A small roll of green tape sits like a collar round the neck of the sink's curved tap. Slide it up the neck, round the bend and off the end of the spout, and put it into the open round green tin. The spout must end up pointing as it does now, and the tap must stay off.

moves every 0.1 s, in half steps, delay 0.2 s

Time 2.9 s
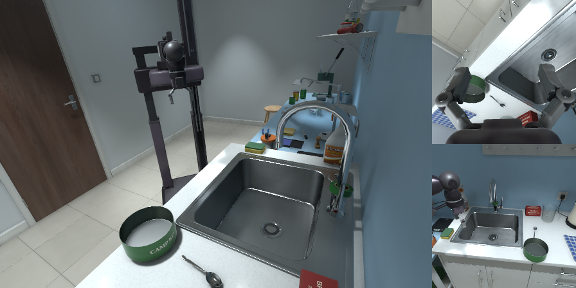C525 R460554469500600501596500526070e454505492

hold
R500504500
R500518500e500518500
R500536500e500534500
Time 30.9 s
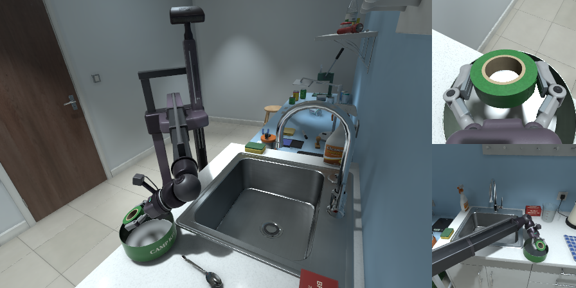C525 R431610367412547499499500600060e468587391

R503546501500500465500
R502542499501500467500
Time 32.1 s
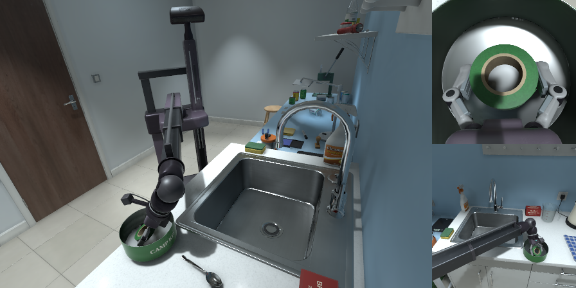C525 R435627368443582500500500600061e458587392

R502502499501500497510
hold
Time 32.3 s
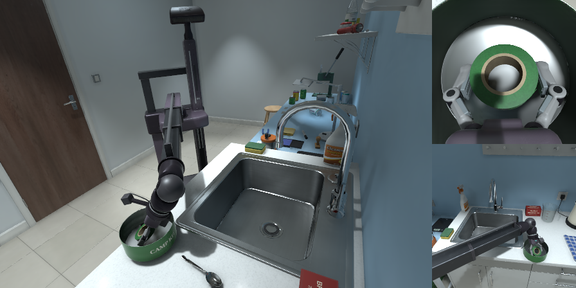C525 R435627368444583500500500600060e458587392

hold
hold
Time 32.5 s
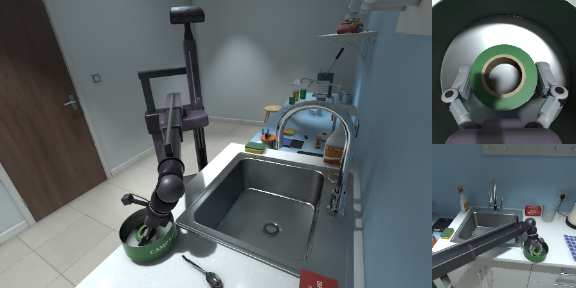C525 R435628368444583500500500600066e458587392

R500498500500498504500
R501494497499498509500
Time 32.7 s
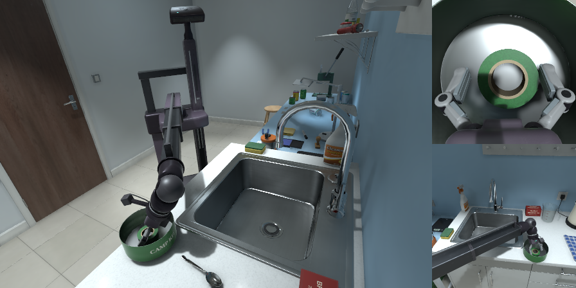C525 R435627368445583500500500600070e458587392

R504484498500498515500
R502470499500500526500
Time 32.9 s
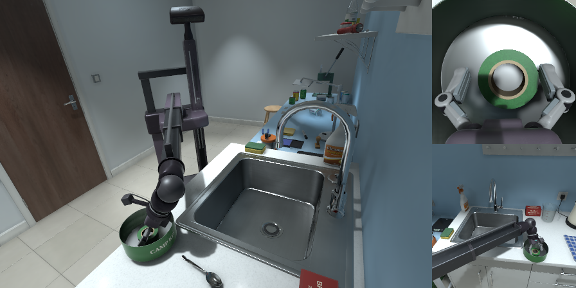C525 R435627368443582500499500600070e458587392

R502460499502500534500
R502454499500500537500
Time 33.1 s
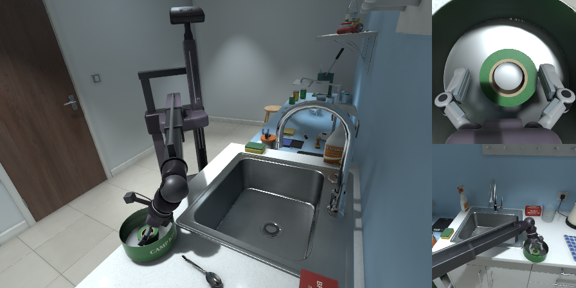C525 R436625368437578499499500600070e460587392

R503448501499500539500
R503444501499500539500
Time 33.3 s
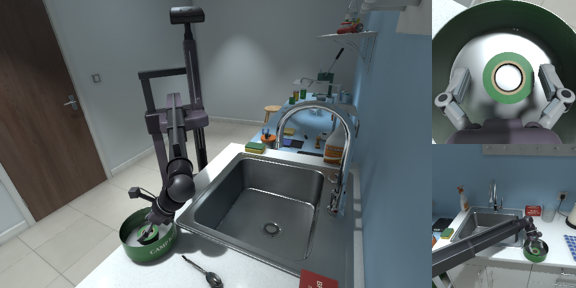C525 R436621367427569500499499600070e465587392

R502442504499500539500
R501440508499500539500
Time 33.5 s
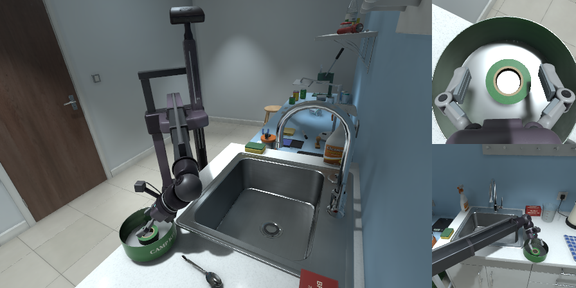C525 R436615368418557499499499600070e469587392

R500438520501500539500
R496438532500500537500
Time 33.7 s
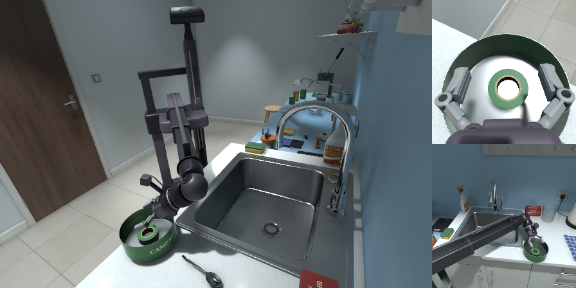C525 R436609368411545499499500600070e473587392

R494446537501500532500
R496462530499500524500
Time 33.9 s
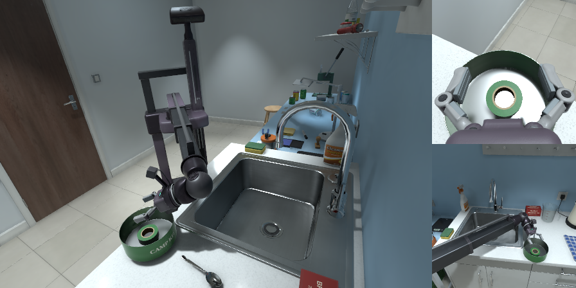C525 R437603370405532499499499600070e476587393

R499480518499500513500
R499492507
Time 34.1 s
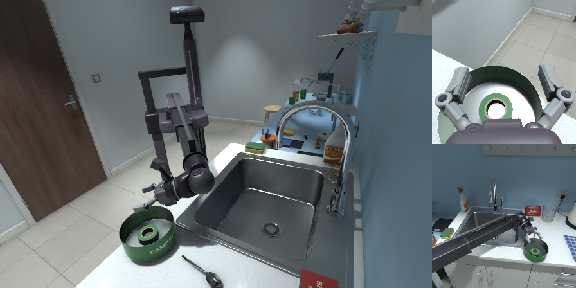C525 R436598374402522499499499600070e477587397

hold
hold
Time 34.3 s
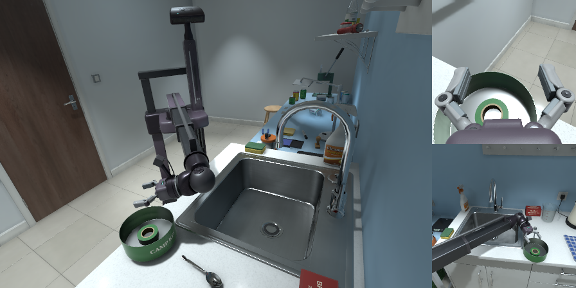C525 R436596376402518499499499600070e477587400

hold
hold
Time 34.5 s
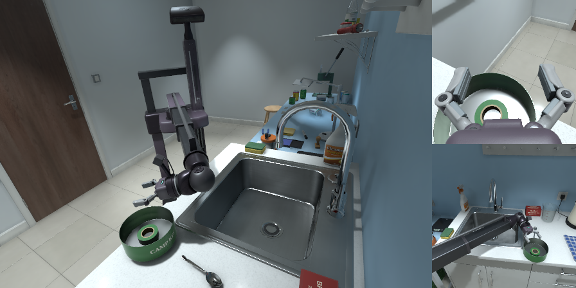C525 R436596376402518499499499600070e477587400

hold
hold
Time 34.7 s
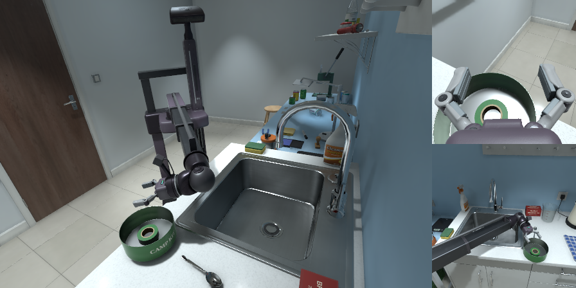C525 R436596376402518499499499600070e477587400

hold
hold
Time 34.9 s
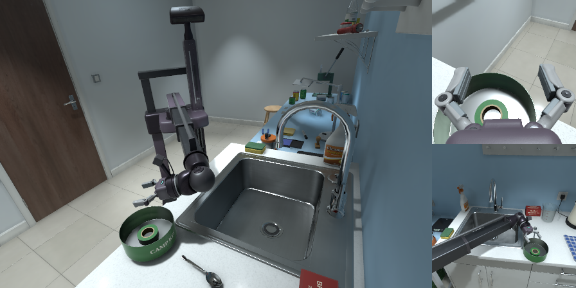C525 R436596376402518499499499600070e477587400

hold
hold
